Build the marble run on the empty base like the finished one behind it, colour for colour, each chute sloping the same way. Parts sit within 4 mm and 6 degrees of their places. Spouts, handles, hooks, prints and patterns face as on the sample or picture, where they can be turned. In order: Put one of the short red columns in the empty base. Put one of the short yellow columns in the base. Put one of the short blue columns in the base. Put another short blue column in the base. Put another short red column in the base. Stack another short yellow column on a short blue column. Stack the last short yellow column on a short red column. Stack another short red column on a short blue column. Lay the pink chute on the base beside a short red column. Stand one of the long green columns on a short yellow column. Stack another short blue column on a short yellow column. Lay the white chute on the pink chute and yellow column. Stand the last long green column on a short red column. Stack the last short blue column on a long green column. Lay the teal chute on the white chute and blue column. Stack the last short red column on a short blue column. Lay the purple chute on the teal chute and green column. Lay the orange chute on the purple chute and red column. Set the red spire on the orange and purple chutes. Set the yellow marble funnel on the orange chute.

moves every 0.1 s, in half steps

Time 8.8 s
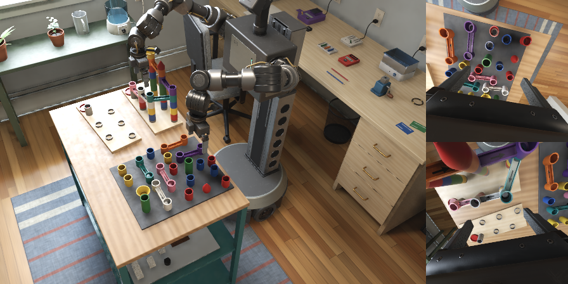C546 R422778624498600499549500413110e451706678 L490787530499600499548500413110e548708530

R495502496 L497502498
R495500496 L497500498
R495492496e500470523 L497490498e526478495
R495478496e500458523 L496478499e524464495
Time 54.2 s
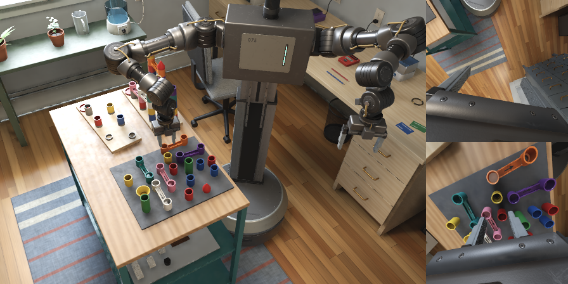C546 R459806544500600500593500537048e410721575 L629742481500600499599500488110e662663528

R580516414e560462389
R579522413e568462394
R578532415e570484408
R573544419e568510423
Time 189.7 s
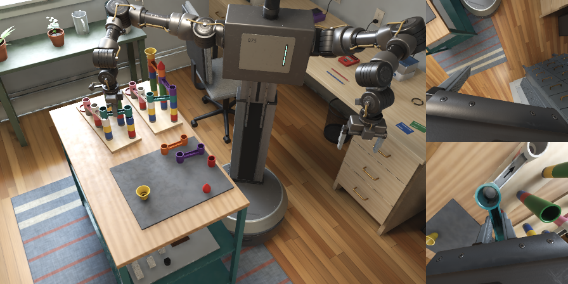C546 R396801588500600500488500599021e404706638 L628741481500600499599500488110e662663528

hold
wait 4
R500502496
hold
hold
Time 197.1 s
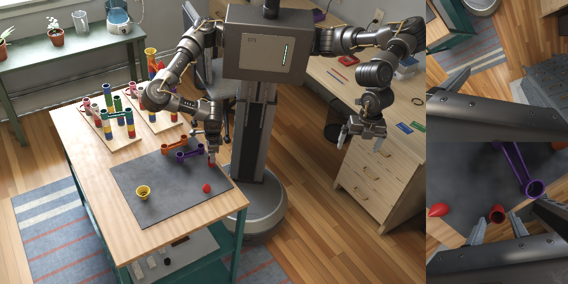C546 R505828548500600500488500599050e450736535 L628741481500600499599500488110e662663528

hold
hold
hold
R499522497
R499540497
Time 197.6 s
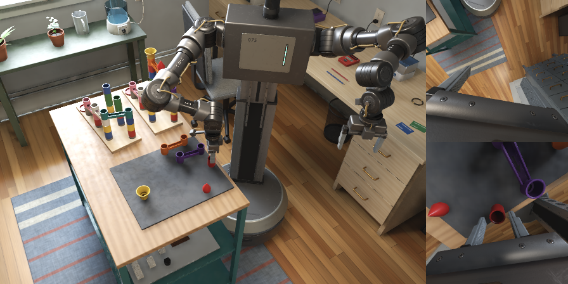C546 R506828548500600500488500599050e450737535 L629741481500600499599500488110e662663528

R498548499
R499542497e507522504
R499528497
hold
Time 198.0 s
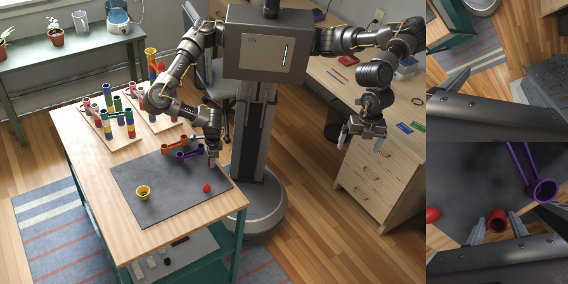C546 R506836548500600500488500599050e451742537 L628741481500600499599500488110e662663528

hold
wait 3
R499506497
hold
hold
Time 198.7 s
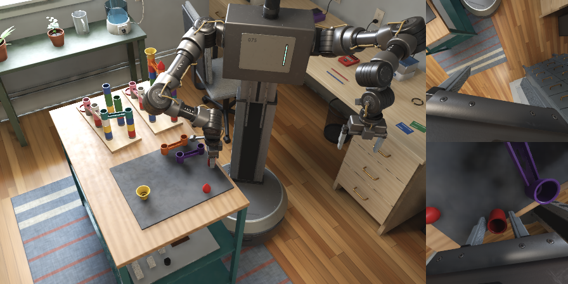C546 R506836548500600500488500599050e450742537 L629741481500600499599500488110e662663528

hold
R499504497500500500460
R499504497500500500460
R499504497500500500460
R499504497502500501460
R499504497502500501490
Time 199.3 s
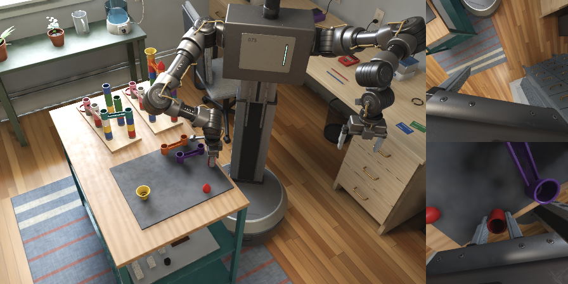C546 R506836548500600500488500599035e451742537 L629741481500600499599500488110e662663528

R499504497500500500490
R499504497500500500490
hold
hold
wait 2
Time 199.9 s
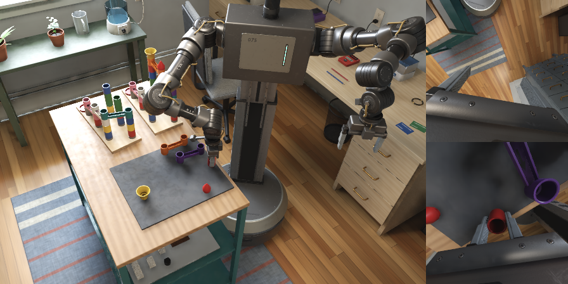C546 R506836548500600500488500599035e451742537 L629741481500600499599500488110e662663528

R497492496
R493476496
R475458496
R451450494
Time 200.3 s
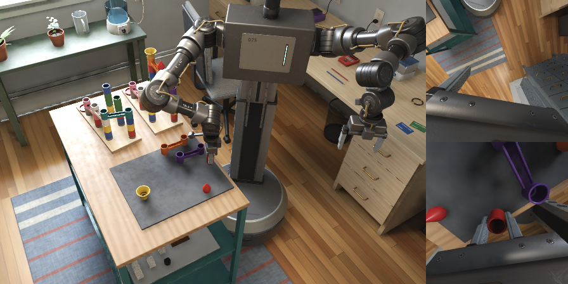C546 R503830548500600500488500599035e449738537 L629742481500600499599500488110e662663528

R422450492
R400454492
R387460494
R386464493e398444588
